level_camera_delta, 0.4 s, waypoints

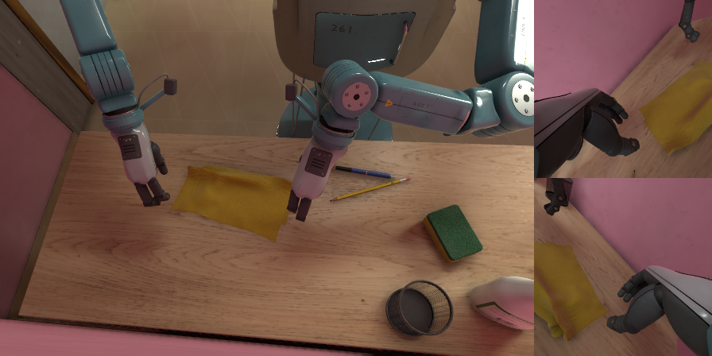R -252 628 286, 5 100 0, 9 0 -100, 40, tips 15 19 125, 21 74 126, 4 74 125. L 16 629 253, -9 99 4, 34 0 94, 41, tips 15 -18 125, 21 -74 125, 4 -74 125. Camera 717, -7 91 42, 100 8 0

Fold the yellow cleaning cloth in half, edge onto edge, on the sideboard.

R504504498499489500500t500500500i500500500m500500500 L492503497496516499499t500500500i500499500m500500500
